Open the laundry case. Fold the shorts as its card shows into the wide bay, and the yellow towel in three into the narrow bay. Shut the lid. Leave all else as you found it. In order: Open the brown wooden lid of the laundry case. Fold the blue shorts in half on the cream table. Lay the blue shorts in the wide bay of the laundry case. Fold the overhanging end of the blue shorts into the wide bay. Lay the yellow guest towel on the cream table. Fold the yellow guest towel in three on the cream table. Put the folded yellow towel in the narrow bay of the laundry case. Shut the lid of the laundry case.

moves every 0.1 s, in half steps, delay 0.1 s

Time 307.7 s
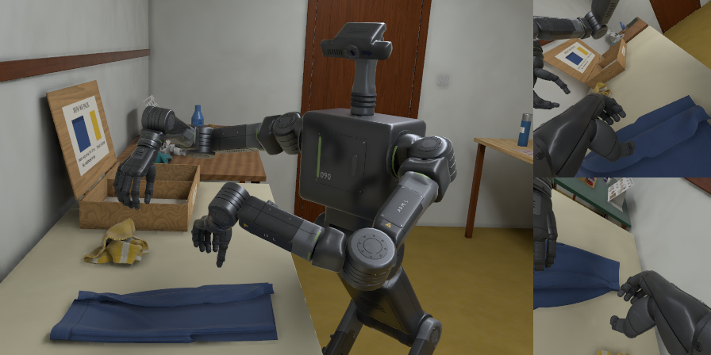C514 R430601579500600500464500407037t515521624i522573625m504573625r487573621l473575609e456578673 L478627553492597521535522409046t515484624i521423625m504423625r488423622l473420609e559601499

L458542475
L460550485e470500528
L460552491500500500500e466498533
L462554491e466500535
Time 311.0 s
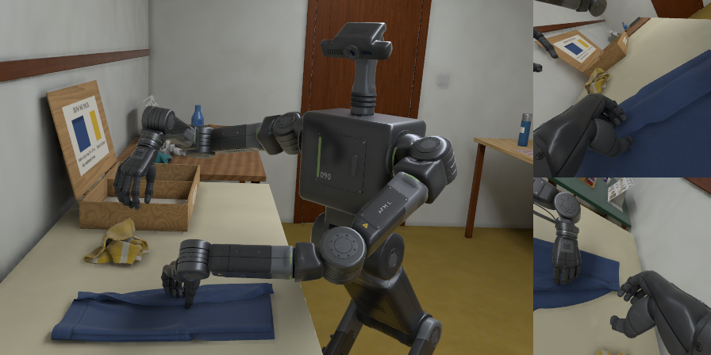C514 R430601579500600500464500407037t515521624i522573625m504573625r487573621l473575609e456578673 L464651549491597524534525409025t515474625i521433625m504436625r488436622l473434609e549604512

L503502504t500494500i500504500m500505500r500505500l500505500
L503502504t500494500i500504500m500505500r500505500l500505500e497492496
L501502506t500494499i500504500m500505500r500505500l500505500e496494499
Lt501494500i500504500m500505500r500505500l500505500
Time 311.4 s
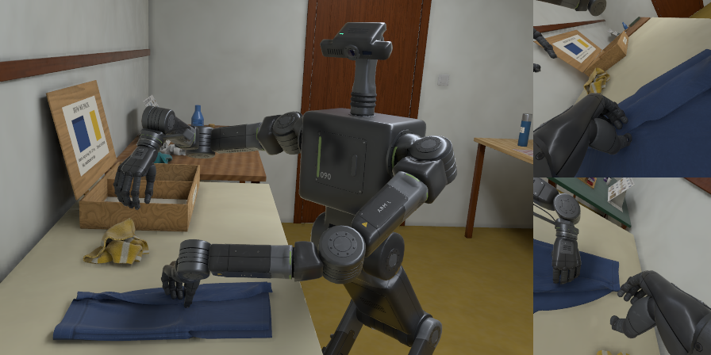C514 R430601579500600500464500407037t515521624i522573625m504573625r487573621l473575609e456578673 L463652550491597524533525409013t514468625i521438625m504442625r488442622l473440609e549603511

L501500504t501494500i500505500m500505500r500505500l500505500
L501500504t500495500i500505500m500505500r500505500l500505500
Lt500493500i500505500m500506500r500505500l500505500e496494501
Lt500493499i500505500m500506500r500505500l500505500
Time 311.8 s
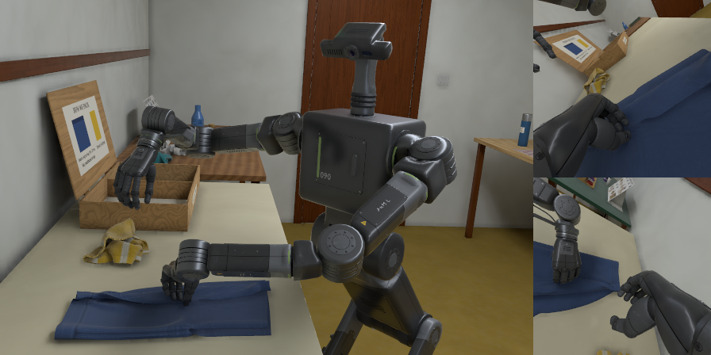C514 R430601579500600500464500407037t515521624i522573625m504573625r487573621l473575609e456578673 L463652550491597524534526409003t515463625i521443625m504448626r488448622l473446609e548603511

Lt500492500i500506500m500505500r500504500l500504500
Lt500492499i500507499
L502500502t501492499i500507499
Lt501487496i499507498m500504498
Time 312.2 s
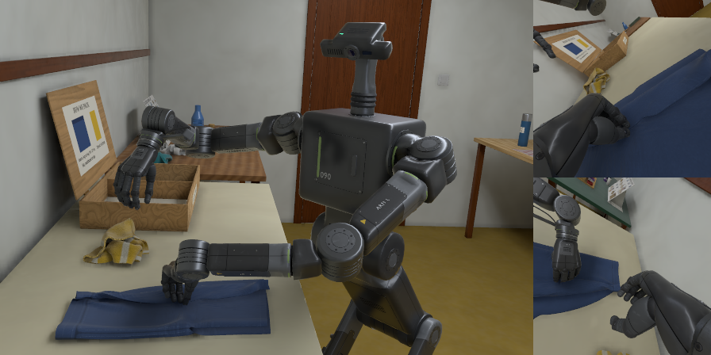C514 R430601579500600500464500407037t515521624i522573625m504573625r487573621l473575609e456578673 L463652550491597524533526409000t514459626i521449626m504452626r488452622l472451609e548602511

Lt503471488i498515494m501508496
Lt506457477i497522489m502511493
Lt508455473i498525487m502512492
Lt508457474
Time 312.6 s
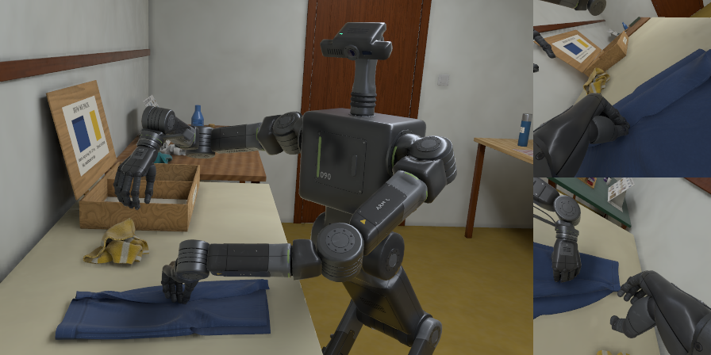C514 R430601579500600500464500407037t515521624i522573625m504573625r487573621l473575609e456578673 L463652551491597524533526409000t513453624i521450626m503454625r488453622l473451609e548602511

Lm503511493
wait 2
L504492501
L502484502502502502500
L502480502
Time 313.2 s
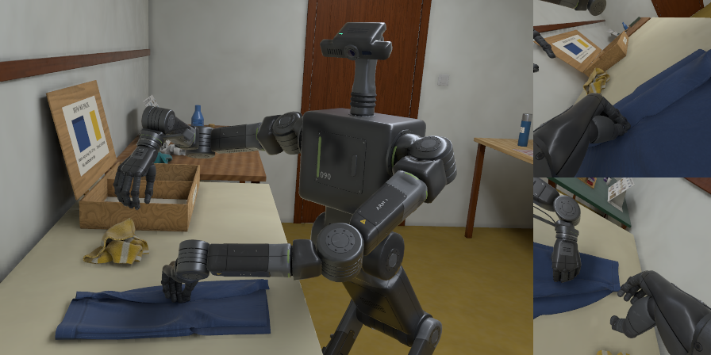C514 R430601579500600500464500407037t515521624i522573625m504573625r487573621l473575609e456578673 L463651551491597524533526409000t513451624i521450626m503453625r488453622l473451609e548602511

L503478504
L503480506
L501480506
L501482506
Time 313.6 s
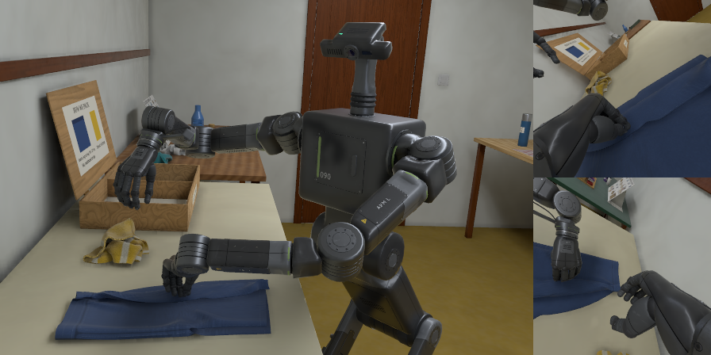C514 R430601579500600500464500407037t515521624i522573625m504573625r487573621l473575609e456578673 L463648552491596525533527409000t513451624i521450626m503453625r488453622l473451609e548601510

L501482506t502504501i499500500m501497500r500497500l500498500
L501488504t502506501l500496500
Lt501506500i501500500m500497500r500497500
Li501501500
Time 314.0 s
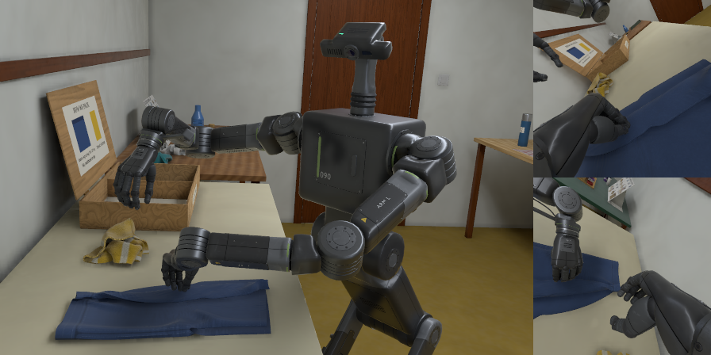C514 R430601579500600500464500407037t515521624i522573625m504573625r487573621l473575609e456578673 L462645553491596525533527409000t514455624i521447626m504451625r488450622l473448609e548601510

Lt500498498i500503499
hold
hold
L506498497504500501500m500501500
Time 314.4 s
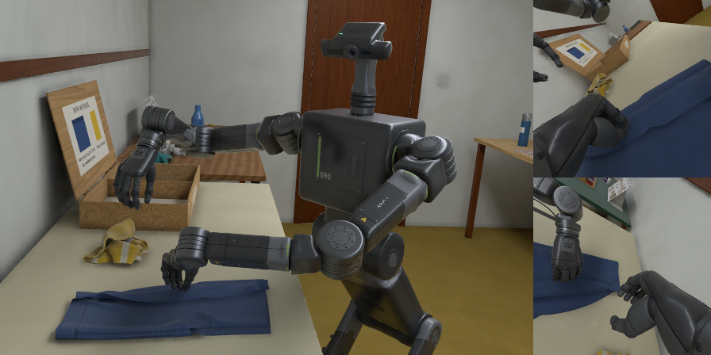C514 R430601579500600500464500407037t515521624i522573625m504573625r487573621l473575609e456578673 L462645553491596525533527409000t514457623i522448626m503449625r488449622l473447609e548601510

L507496493510498503500t501500500i500499500m500498500r500497500l499498500
L507496489513498504500t500510501i501490501m500491501r500491500l500493500
L505496489513498506500t500518501i500484501m500485501r500488500l499487500
L505498491513500506500t500518500i500482501m501484500r500485500l500485500
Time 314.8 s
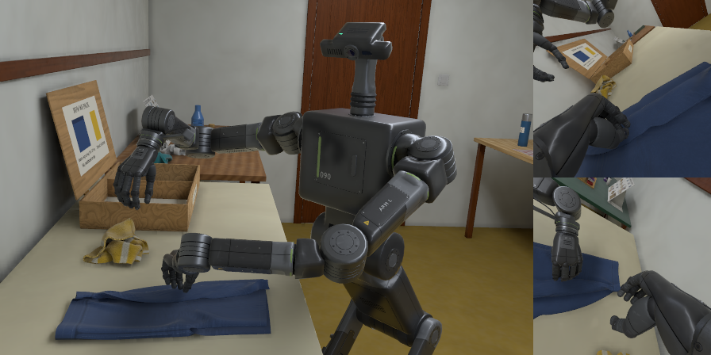C514 R430601579500600500464500407037t515521624i522573625m504573625r487573621l473575609e456578673 L463645551488594532533535412009t514465624i522440627m503441626r488442622l472440609e550603509

L505498493513500504500i499490499r500490500
L505498493513500504500t501505500r500493500l501493500
L507498491513498504500
L507498491513498504500t501500501
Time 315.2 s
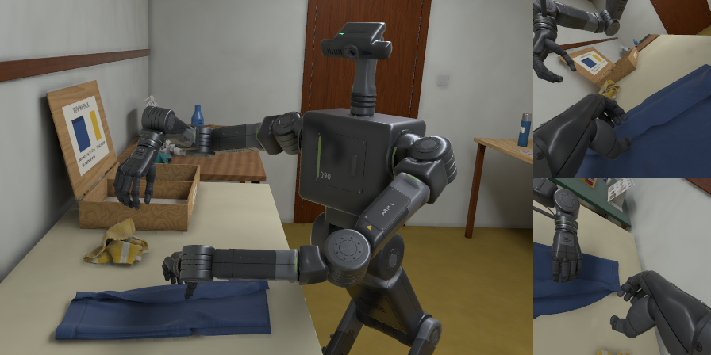C514 R430601579500600500464500407037t515521624i522573625m504573625r487573621l473575609e456578673 L464645550484590541532544416030t514476624i521430626m504431625r488431622l473428609e552605509

L507496491513500504500
L507496491513500504500
L507498491513498506500
L505500493513498506500
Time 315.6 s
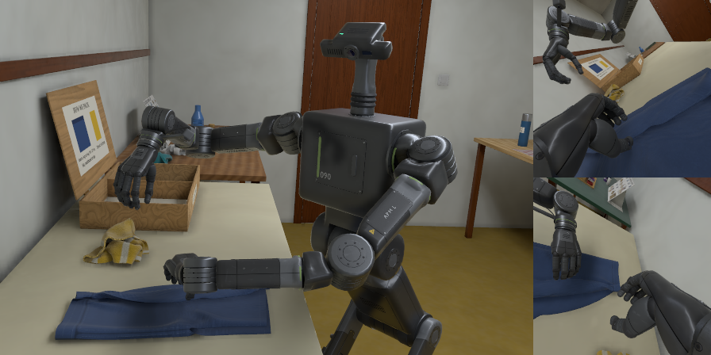C514 R430601579500600500464500407037t515521624i522573625m504573625r487573621l473575609e456578673 L464644548481585549531552420030t515476625i521430626m504431625r488430622l473428609e554608510

L505504493511500505500
L504516497506500501500
L504526499
L502520500
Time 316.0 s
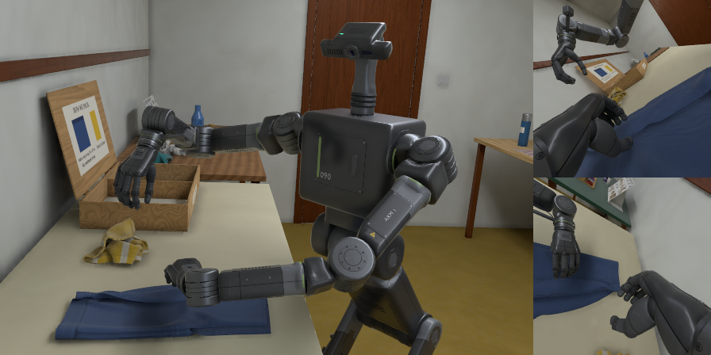C514 R430601579500600500464500407037t515521624i522573625m504573625r487573621l473575609e456578673 L465648548480582553530557423030t515476625i521430626m504431625r488430622l473428609e553609512

hold
L502498500
hold
hold
L501498506
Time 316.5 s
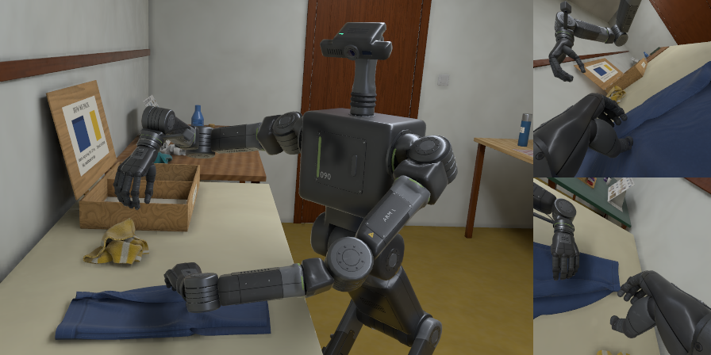C514 R430601579500600500464500407037t515521624i522573625m504573625r487573621l473575609e456578673 L465649548480582553530557423030t515476625i521430626m504431625r488430622l473428609e553609513

L498498512
L496498517
L496498515
L498498514502500502500e492494501
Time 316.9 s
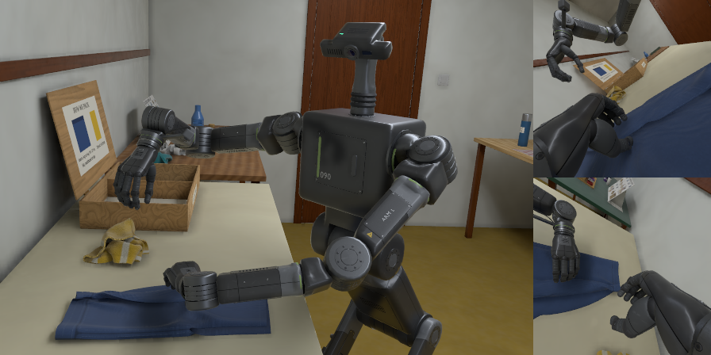C514 R430601579500600500464500407037t515521624i522573625m504573625r487573621l473575609e456578673 L463649550479582553530557423030t515476625i521430626m504431625r488430622l473428609e552610514

L498498516e492492499
L496496515e492492501
L496496515e490494503
L496498515e492494503
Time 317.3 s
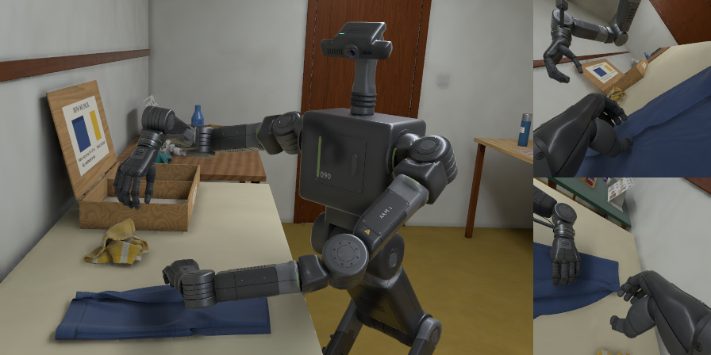C514 R430601579500600500464500407037t515521624i522573625m504573625r487573621l473575609e456578673 L462649554479582554530558424030t515476625i521430626m504431625r488430622l473428609e551608514

L496498515e492496503
L498498516e492496501
L498496514e492494503
Le494496503
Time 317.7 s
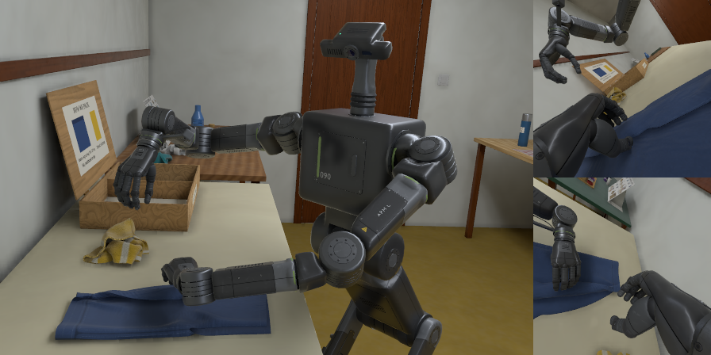C514 R430601579500600500464500407037t515521624i522573625m504573625r487573621l473575609e456578673 L461649557479582554530558424030t515476625i521430626m504431625r488430622l473428609e550607514

hold
hold
hold
L501498508
L498498514
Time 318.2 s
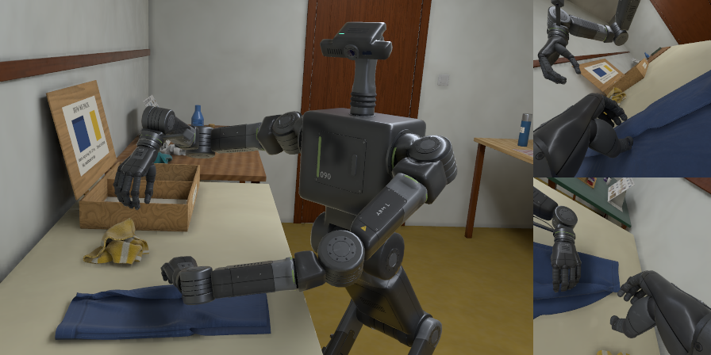C514 R430601579500600500464500407037t515521624i522573625m504573625r487573621l473575609e456578673 L461649557479582554530558424030t515476625i521430626m504431625r488430622l473428609e550607514

L495498521500502500500e489490506
L494498519e486486504
L494496517e488490504
L496498517498500500500e493494505
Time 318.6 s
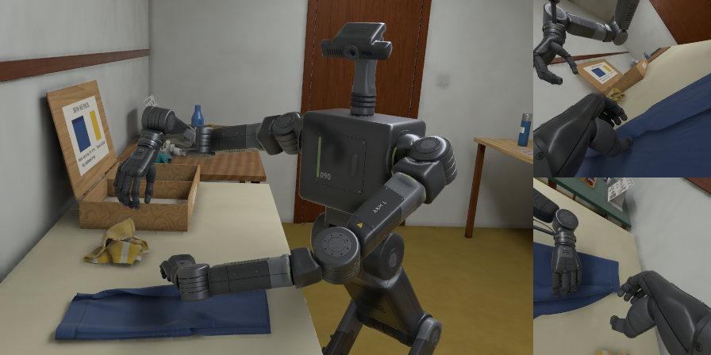C514 R430601579500600500464500407037t515521624i522573625m504573625r487573621l473575609e456578673 L459649561480582554529558424030t515476625i521430626m504431625r488430622l473428609e547605515

L496496517e493494505
L498494518e493492505
L498494518e491492505
L496496519e491492505
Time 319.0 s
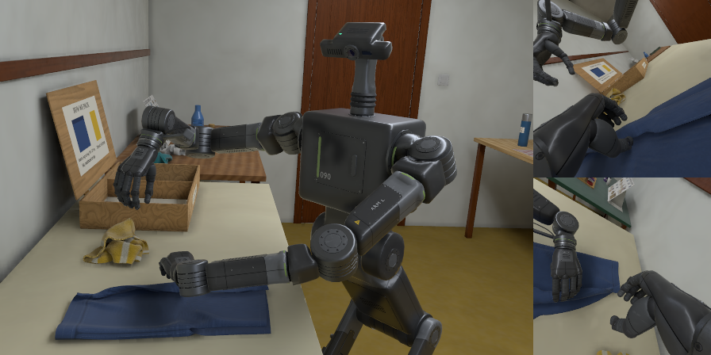C514 R430601579500600500464500407037t515521624i522573625m504573625r487573621l473575609e456578673 L458648565480582553529557423030t515476625i521430626m504431625r488430622l473428609e546604516

L496494517e491492505
L496494517e491494507
L496494517e491494509
L496496517e491498509
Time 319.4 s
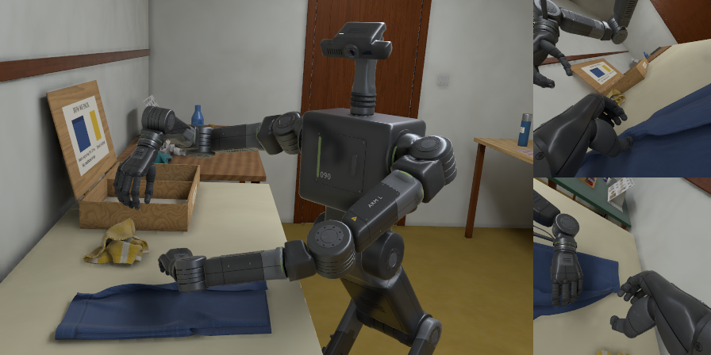C514 R430601579500600500464500407037t515521624i522573625m504573625r487573621l473575609e456578673 L457648569480582553529557423030t515476625i521430626m504431625r488430622l473428609e544603517

L499496510e495498507
Le497500504
hold
hold
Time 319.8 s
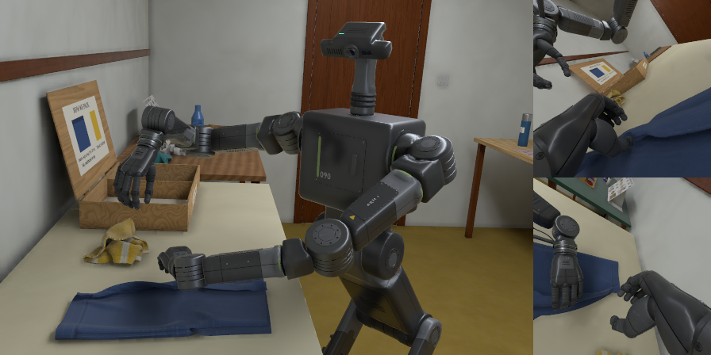C514 R430601579500600500464500407037t515521624i522573625m504573625r487573621l473575609e456578673 L456648570480582553529557423030t515476625i521430626m504431625r488430622l473428609e544603517

hold
L502496502
L501494504
L499490508
L497486510502500502500
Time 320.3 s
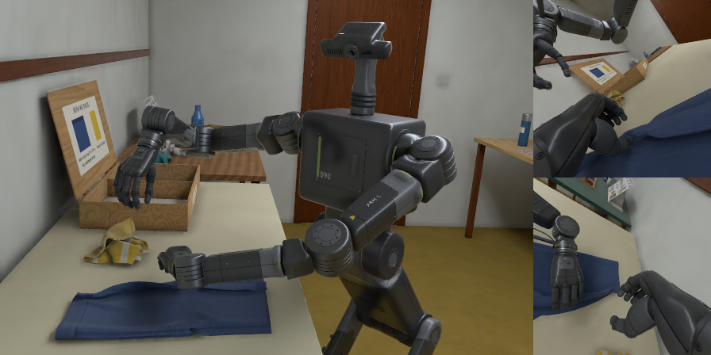C514 R430601579500600500464500407037t515521624i522573625m504573625r487573621l473575609e456578673 L456647571480582553529557423030t515476625i521430626m504431625r488430622l473428609e544602518

L498484512
L498486514
L498488516
L496492517
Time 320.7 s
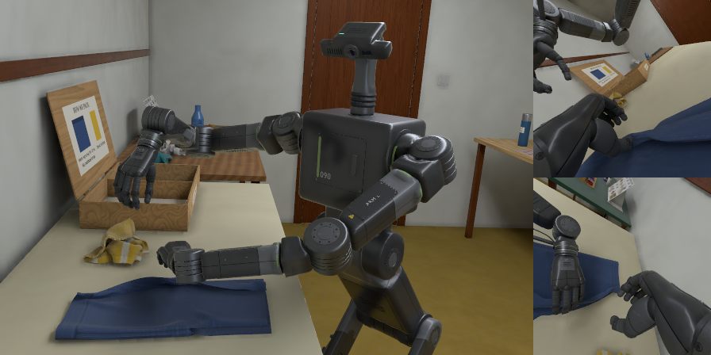C514 R430601579500600500464500407037t515521624i522573625m504573625r487573621l473575609e456578673 L455644574479582554529558424030t515476625i521430626m504431625r488430622l473428609e543602518

L496494517500498500500
L496494517
L498494518
L498496518
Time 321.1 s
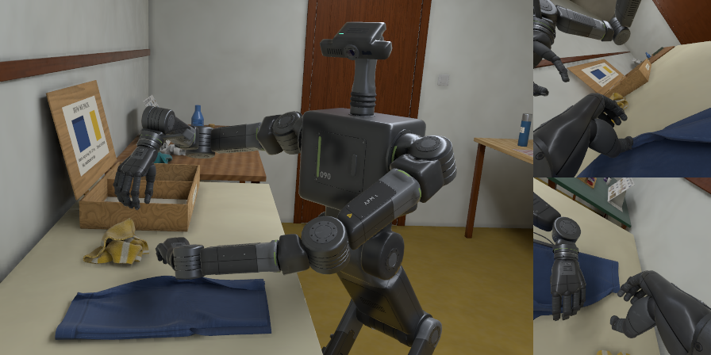C514 R430601579500600500464500407037t515521624i522573625m504573625r487573621l473575609e456578673 L453644577479582554530558424030t515476625i521430626m504431625r488430622l473428609e542602520

L496500519
L496502517
L496504517
L498504516
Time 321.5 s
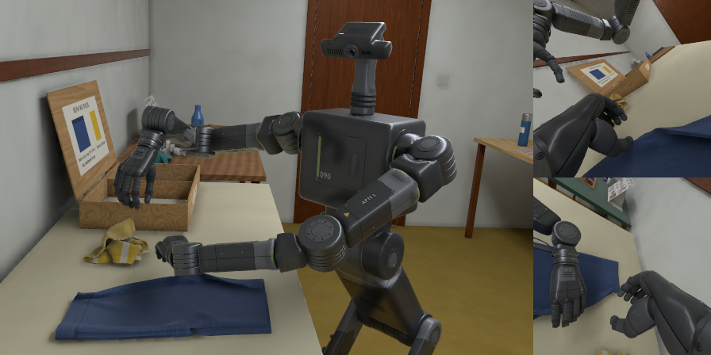C514 R430601579500600500464500407037t515521624i522573625m504573625r487573621l473575609e456578673 L452644581479582554530558424030t515476625i521430626m504431625r488430622l473428609e540602523

L498502516
L498502516
L496502519
L498502512
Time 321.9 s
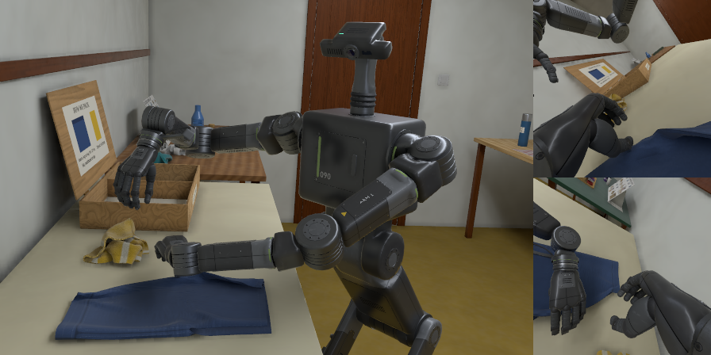C514 R430601579500600500464500407037t515521624i522573625m504573625r487573621l473575609e456578673 L451646585479582554530558424030t515476625i521430626m504431625r488430622l473428609e539603527

L501500506
hold
hold
hold
hold
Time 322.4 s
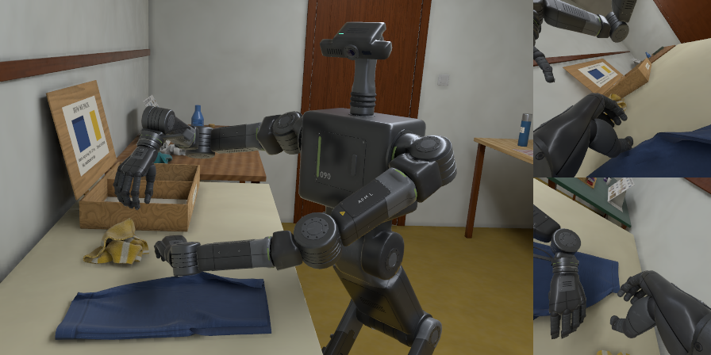C514 R430601579500600500464500407037t515521624i522573625m504573625r487573621l473575609e456578673 L451646585479582554530558424030t515476625i521430626m504431625r488430622l473428609e539603527

L511492492
L520488483e512498466
L523486477
L523484477500502500500
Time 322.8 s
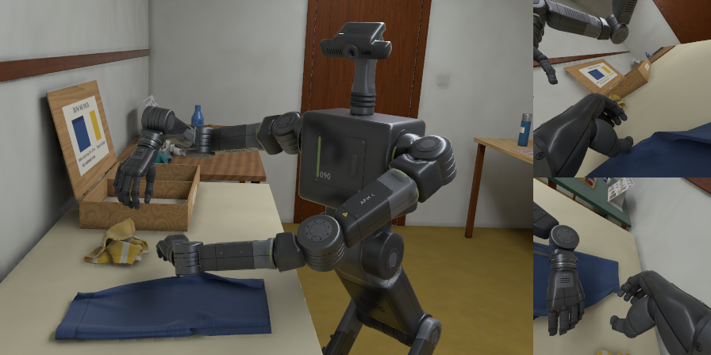C514 R430601579500600500464500407037t515521624i522573625m504573625r487573621l473575609e456578673 L453644583479582554530558424030t515476625i521430626m504431625r488430622l473428609e541602521

L523484479
L523486479
L526490480498502500500
L528496482498504498500
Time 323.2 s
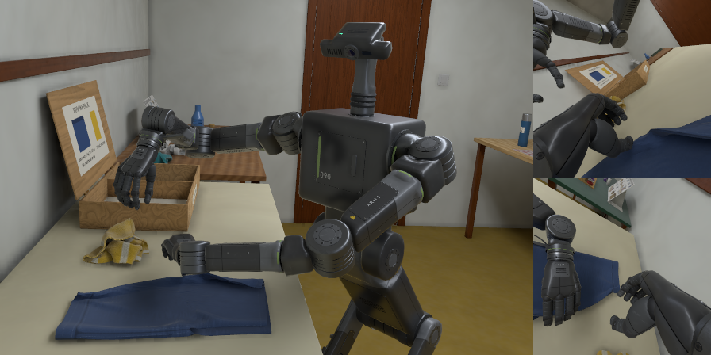C514 R430601579500600500464500407037t515521624i522573625m504573625r487573621l473575609e456578673 L458642578479582553529557423030t515476625i521430626m504431625r488430622l473428609e545603515

L530500484498506498500
L530502484
L530502484498506500500
L528502482498506500500
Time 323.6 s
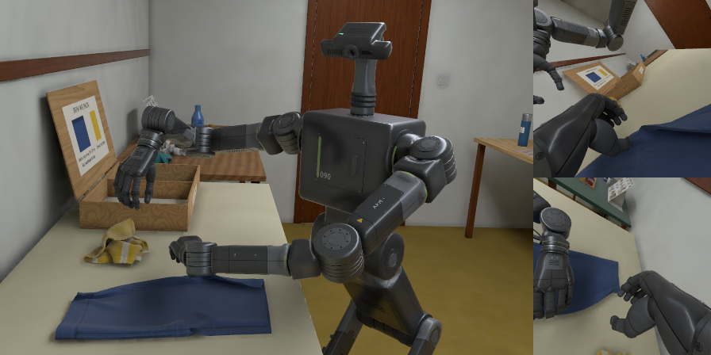C514 R430601579500600500464500407037t515521624i522573625m504573625r487573621l473575609e456578673 L464643575482583553526556421030t515476625i521430626m504431625r488430622l473428609e549603510

L528502484498506498500
L530502486498506498500e513496480
L530504486e513496480
L529504488500504500500
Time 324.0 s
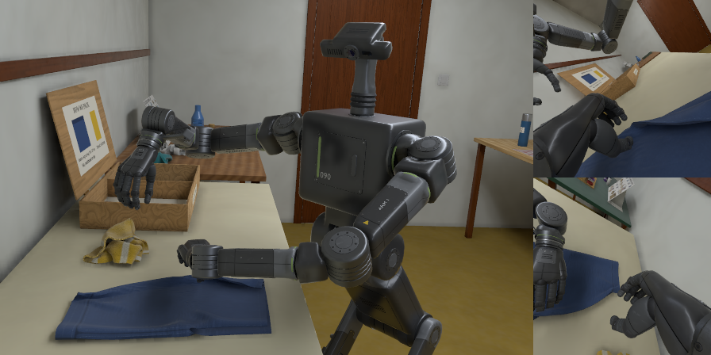C514 R430601579500600500464500407037t515521624i522573625m504573625r487573621l473575609e456579673 L469644572484584552524554420030t515476625i521430626m504431625r488430622l473428609e553603506

L528508496
L529514504
L529516508
L529514508
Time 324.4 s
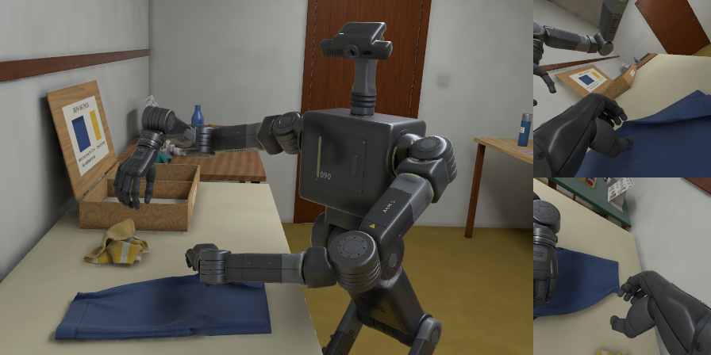C514 R430601579500600500464500407037t515521624i522573625m504573625r487573621l473575609e456578673 L475647572485584553523555419030t515476625i521430626m504431625r488430622l473428609e557605504

L528508512
L528502514
L530498516
L530498516e514498486
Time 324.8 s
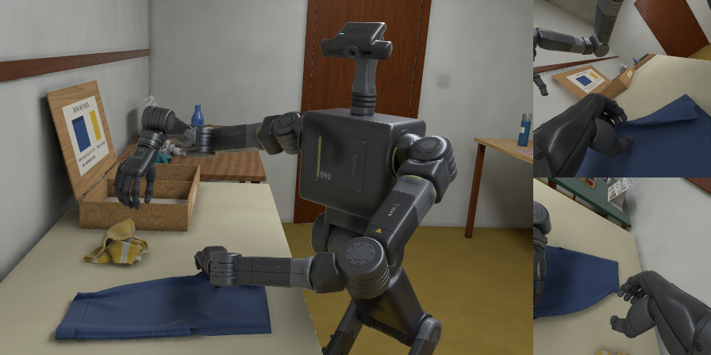C514 R430601579500600500464500407037t515521624i522573625m504573625r487573621l473575609e456578673 L480648575485584552523555419030t515476625i521430626m504431625r488430622l473428609e561607502

L530498516
L528498516
L528500516
L529498518
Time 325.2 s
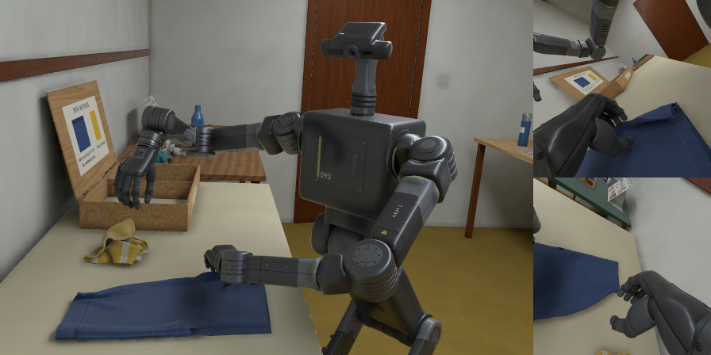C514 R430601579500600500464500407037t515521624i522573625m504573625r487573621l473575609e456578673 L486648578485584552523555419030t515476625i521430626m504431625r488430622l473428609e564607500

L529496518
L527492521
L527492521
L527492521
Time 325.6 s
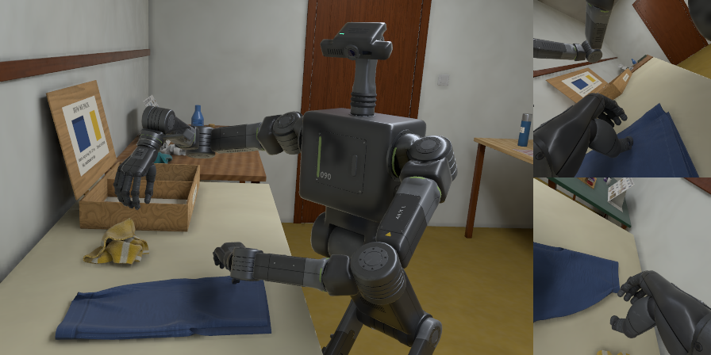C514 R430601579500600500464500407037t515521624i522573625m504573625r487573621l473575609e456578673 L491647582485584552523555419030t515476625i521430626m504431625r488430622l473428609e567607498

L523492521
L519492524e497492494
L518492526
L518492528
